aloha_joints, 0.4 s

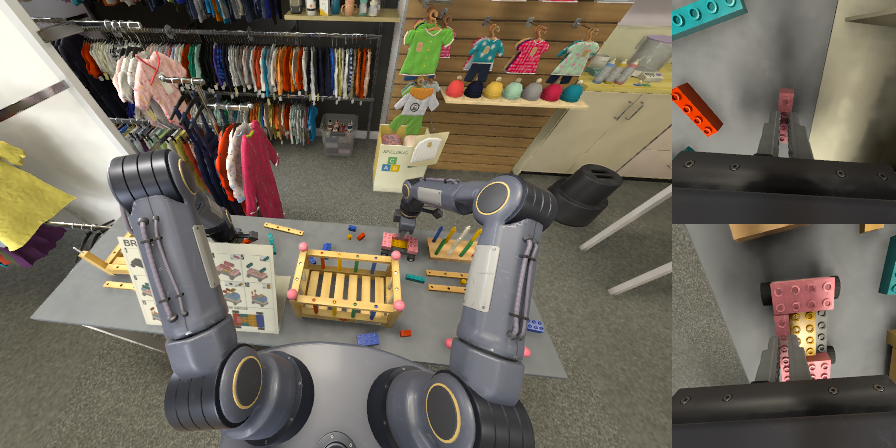R joints 1 59 4 72 -29 54 -64, 587 -185 68, -1 -1 -100, -99 12 1, 9. L joints 9 45 -27 98 2 31 63, 438 395 32, 0 0 -100, -100 -5 0, 9. Torso joints 541. Base. Camera 50 8 769, 62 6 -78, 10 -100 0
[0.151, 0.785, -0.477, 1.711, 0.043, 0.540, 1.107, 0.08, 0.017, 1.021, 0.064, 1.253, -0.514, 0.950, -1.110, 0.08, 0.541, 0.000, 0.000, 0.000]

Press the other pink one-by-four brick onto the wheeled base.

[0.151, 0.786, -0.478, 1.711, 0.043, 0.540, 1.107, 0.00, 0.018, 1.028, 0.062, 1.252, -0.514, 0.947, -1.109, 0.00, 0.541, 0.000, 0.000, 0.000]
